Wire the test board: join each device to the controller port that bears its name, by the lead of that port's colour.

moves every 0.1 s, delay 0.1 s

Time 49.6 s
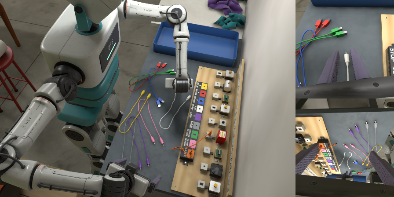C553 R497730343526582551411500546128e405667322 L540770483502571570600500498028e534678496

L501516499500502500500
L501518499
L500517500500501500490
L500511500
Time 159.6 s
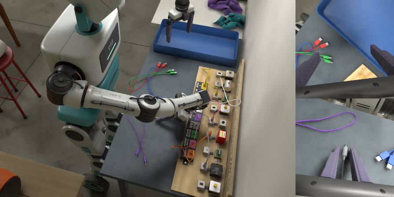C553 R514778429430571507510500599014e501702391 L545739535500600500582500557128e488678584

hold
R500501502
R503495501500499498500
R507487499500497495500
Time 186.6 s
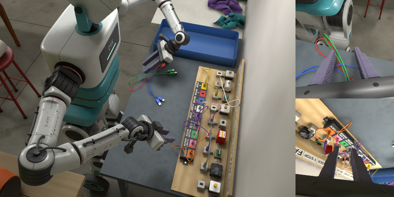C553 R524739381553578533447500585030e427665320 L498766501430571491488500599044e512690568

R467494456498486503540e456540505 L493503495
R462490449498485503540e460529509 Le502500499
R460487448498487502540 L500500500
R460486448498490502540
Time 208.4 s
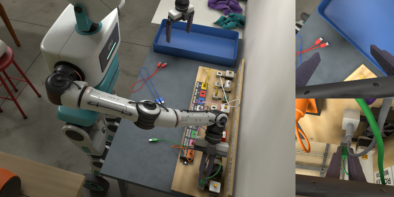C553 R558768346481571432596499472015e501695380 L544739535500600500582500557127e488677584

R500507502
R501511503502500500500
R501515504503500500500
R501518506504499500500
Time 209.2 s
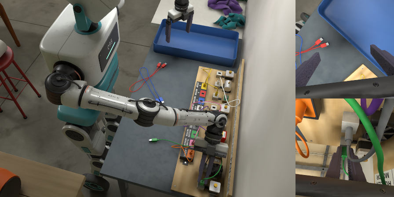C553 R558769346481570431596499472015e501698384 L544739535500600500582500557127e488677584

hold
R502519507
R501511504504499500500
R500503501503499501500
R500501500502499500500
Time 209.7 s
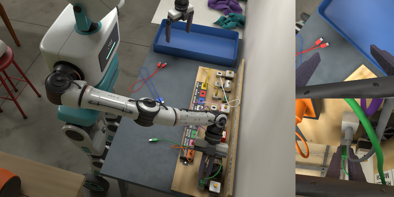C553 R558769346480570431596499472015e501698383 L544739535500600500582500558127e488677584

hold
hold
hold
R500501501501500500510
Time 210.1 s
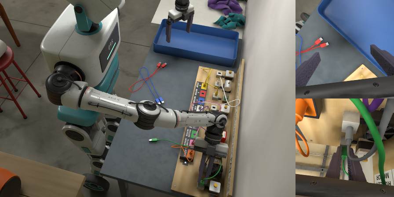C553 R558769346481571432596499472015e501697380 L544739535500600500582500558127e488677584

R500501501501500500509
hold
hold
R500499500
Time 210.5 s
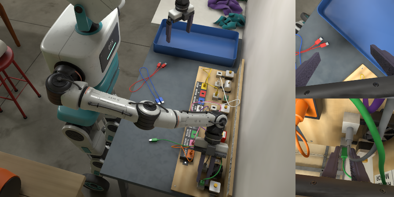C553 R558769346481571432596500472024e501696380 L544739535500600500582500558127e488677584

R501494503
R503486509
R505473518
R506463523500499500507
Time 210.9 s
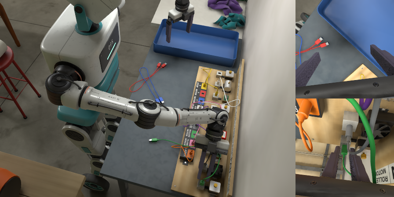C553 R559765349481571433596500472024e501695380 L544739535500600500582500558127e488677584

R503467518503496500500e500470487
R497475510506492500500e495470468
R494479505508491499500e490474460
R494480505509491499500
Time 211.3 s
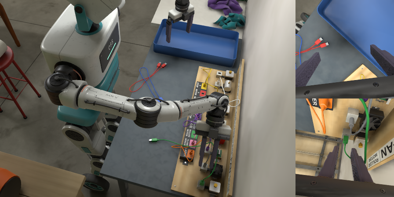C553 R559751356488575435598500481031e501683374 L544739535500600500582500558127e488678584

R491482508510488499500
R483489515514483500500
R476495520518479501500
R472498523522474503500
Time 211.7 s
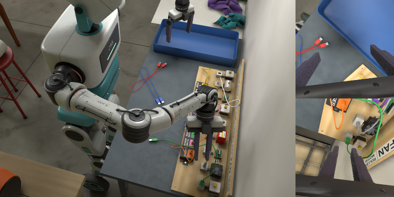C553 R554745361502586450600500504031e493674356 L544739535500600500582500558127e488678584

R469500527526469507500e461497456
R467501529527466511500
R467501529526465514500
R468502528524465518500
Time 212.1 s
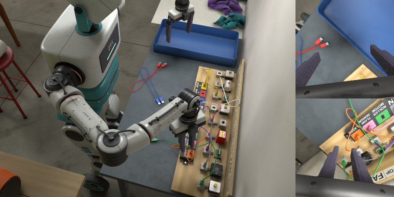C553 R538744375504600493583500556031e475674335 L544739535500600500582500558127e488678584

R469503528522465521500
R469507528519465524500
R469514527515465526500
R471523525511466526500
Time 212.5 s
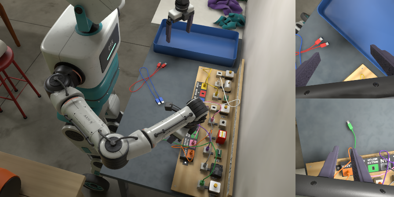C553 R526746386472595514547501588031e478679337 L544739535500600500582500558127e488678584

R474533522508467526500e538522548
R477539520505471524500e536516555
R480539518501477519500e527517553
R484533513499485511500e515519537
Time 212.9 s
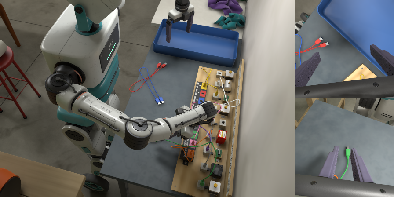C553 R513763396432573499498500600031e496690363 L544739535500600500582500557127e488678584

R489523509500493504500
R494513504
R498505502
hold
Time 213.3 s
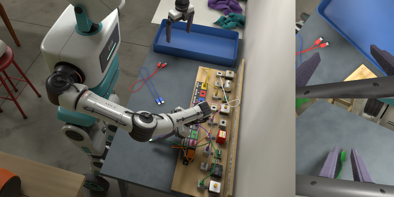C553 R510770399429570494492500600031e498695368 L544739535500600500582500557127e488678584

hold
hold
R500509499500502499500
R501517499499503499500
R500518499
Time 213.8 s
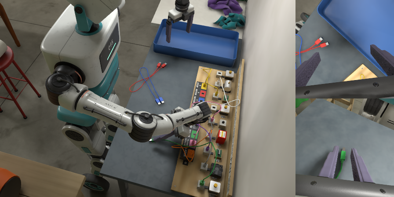C553 R510771399430571495493500600031e497695367 L544739535500600500582500558127e488678584

R500516500500500500487
R500511500
R501506500500500500469
hold
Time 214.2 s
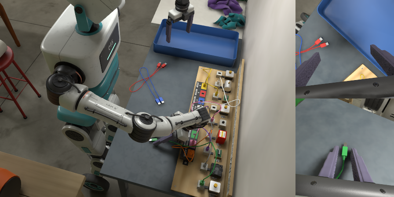C553 R510778399429571496495500600027e497700370 L544739535500600500582500558127e488678584

hold
hold
R500500499500500499500
R504494500500501497500
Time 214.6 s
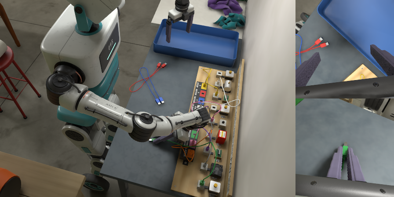C553 R510778399429570496494500600012e497700370 L544739535500600500582500558127e488678584

R508484500500501494500
R514470501500503486500e495468472
R519460501501505478500e488455460
R523455502501507470500e479454455 Le501499500
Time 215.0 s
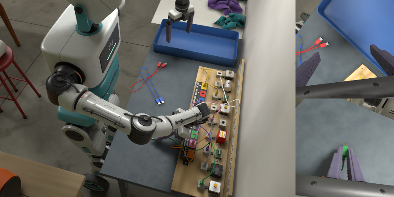C553 R514771399438579497497501600012e496692363 L544739535500600500582500558127e488678584

R526455502500508464500e472458456
R532463503498509460500e471465464
R539473505496510456500e477473477
R543485507494509456500e488483490
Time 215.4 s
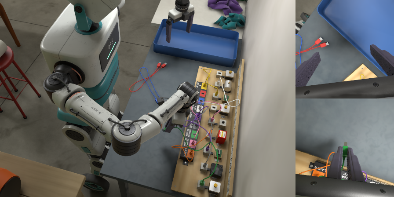C553 R526752400488599500509501600012e485673344 L544739535500600500582500557127e488677584

R544494508493508458500e501489503
R540506508493508461500
R531527506493507466500
R523541504494505474500
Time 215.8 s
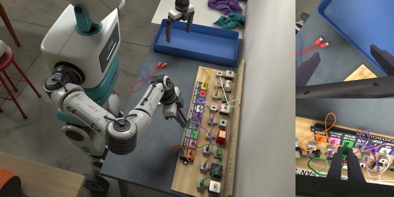C553 R545750403549586488523501597012e484669345 L544739535500600500582500558127e488678584

R521534500497503485500
R520521496e506515509
R514510495
R508503497
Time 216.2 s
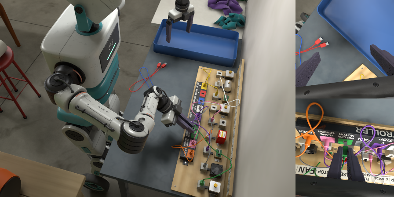C553 R555763403568570480528499596012e490683351 L544739535500600500582500557127e488678584

hold
hold
R500502499
R500503499499499501500
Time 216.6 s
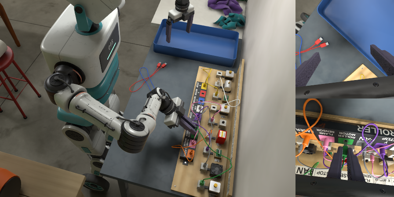C553 R557764402568570480528499596012e491683352 L544739535500600500582500557127e488678584

R499505500
R499506500
R499507500
R499509500
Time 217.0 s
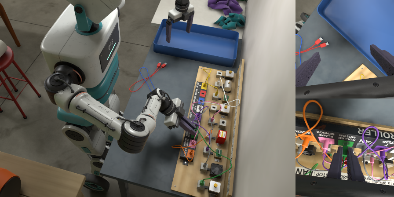C553 R557766402568570480527500596012e491684352 L544739535500600500582500558127e488678584

hold
R500506500501500502500
hold
hold
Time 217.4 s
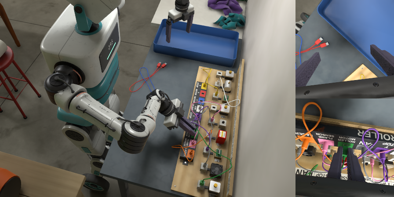C553 R557767402568571480527500596012e491685352 L544739535500600500582500558127e488678584

R498508500
R497511500
R496515501501500503500
R495519501501500505500
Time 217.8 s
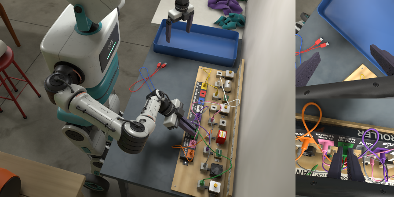C553 R557767402569569480528500596012e491686352 L544739535500600500582500558127e488678584

R494522501e502505504
R494520502
R493521502
R493521502502499506500
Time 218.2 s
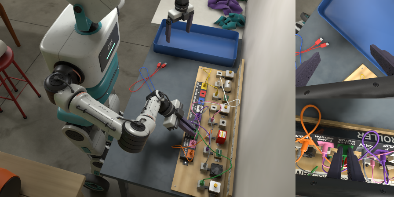C553 R557768402569569479528500596012e491686353 L544739535500600500582500557127e488677584

hold
R494520502
R497512501501499505500
R500504500501499503500
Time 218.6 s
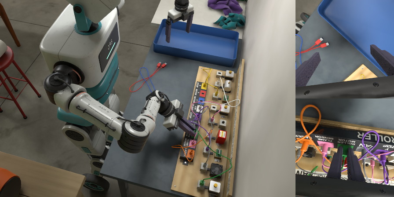C553 R557768402569570480528500596012e491686353 L544739535500600500582500558127e488678584

R500502500501500502500
hold
hold
hold
R500502500500500500512
